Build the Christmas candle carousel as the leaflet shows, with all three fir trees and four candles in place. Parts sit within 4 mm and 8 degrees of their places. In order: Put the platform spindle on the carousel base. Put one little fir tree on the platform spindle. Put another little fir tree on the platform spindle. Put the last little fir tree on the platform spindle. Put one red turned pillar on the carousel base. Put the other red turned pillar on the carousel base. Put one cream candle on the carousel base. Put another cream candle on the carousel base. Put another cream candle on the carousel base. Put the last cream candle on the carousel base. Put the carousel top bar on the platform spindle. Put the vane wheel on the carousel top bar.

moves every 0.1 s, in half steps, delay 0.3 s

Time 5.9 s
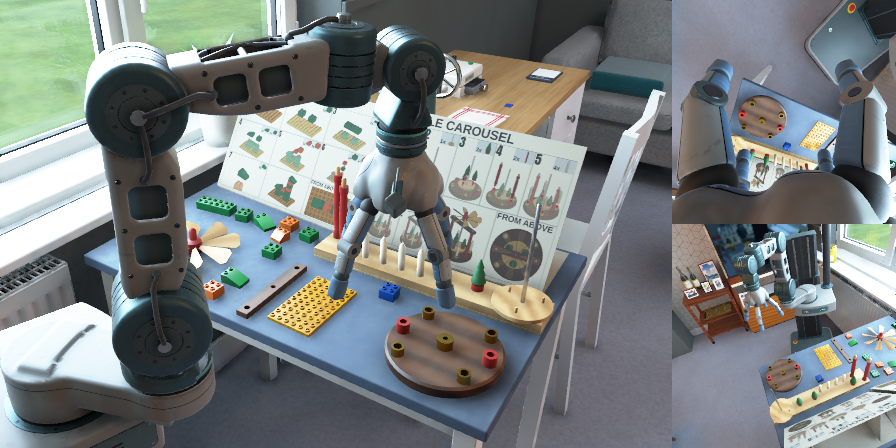C530 R520618431500600500439500579160t500407658i593500658m500593658r407500658e451556410

hold
R500494500
R500480500e500482500
R500464500e500464500
R500454500e500456500
R500452500e500458500
R500454500e500458500
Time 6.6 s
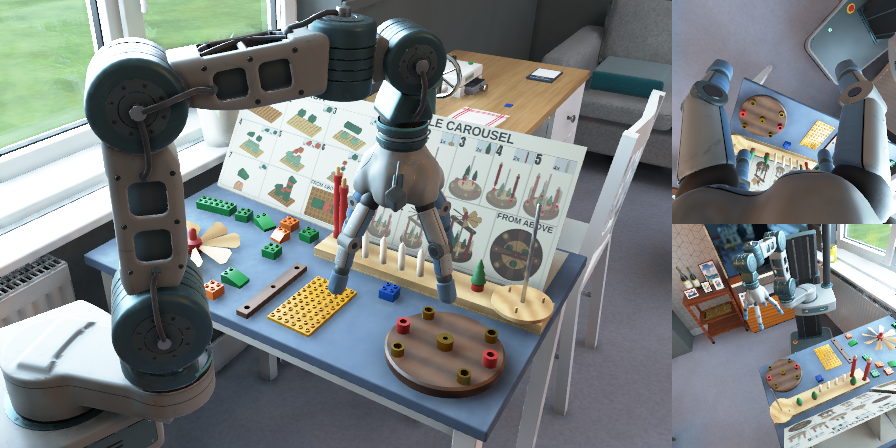C530 R520615431500600500439500579160t500407658i593500658m500593658r407500658e451555410

R500458500e500458500
R500466500e500458500
R500480500e500468500
hold
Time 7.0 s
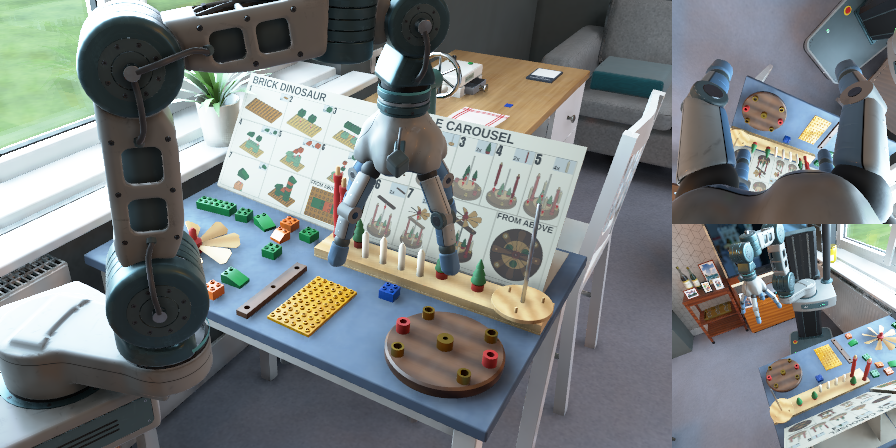C530 R520605431500600500439500579160t500407658i593500658m500593658r407500658e451546410

R500500500
hold
hold
hold
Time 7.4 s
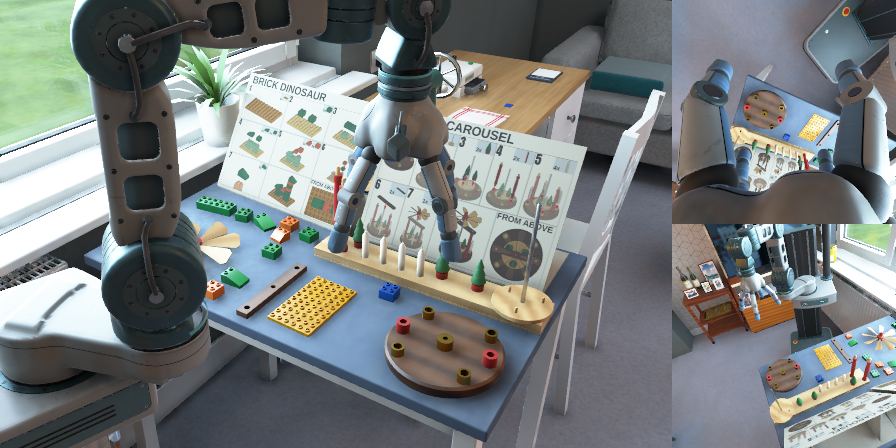C530 R520601430500600500439500579160t500407658i593500658m500593658r407500658e451539410

B506500493
B519500478
B534499460
B545498446
R504502499 B550497441
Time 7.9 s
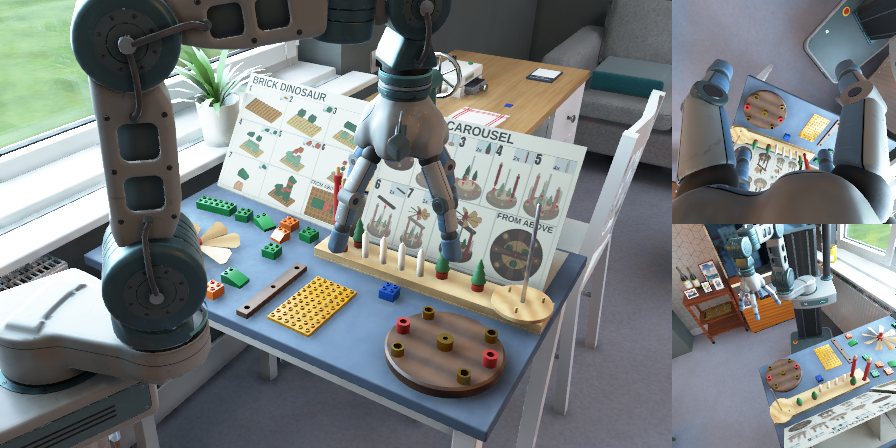C530 R521601430500600500439500580160t500407658i593500658m500593658r407500658e452539410

B549497444
B542498454
R497498499 B529499469
B513500486
